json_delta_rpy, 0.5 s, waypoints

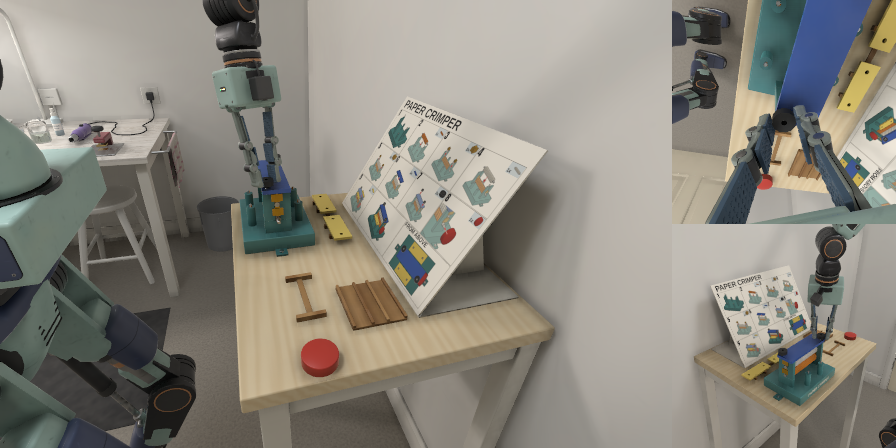R 373 141 159, 10 -18 -98, 86 50 -1, 27. Base. Camera 329 -490 399, 25 84 -49, 96 -27 2

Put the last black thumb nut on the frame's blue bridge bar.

{"arm": {"position": {"x": 3.3, "y": 0.3, "z": -1.1}, "rotation": {"roll": 0.1, "pitch": -0.5, "yaw": -66.7}, "grip": 0.15}, "base": {"forward": -0.1, "left": 0.0, "turn_left": 0.0}}
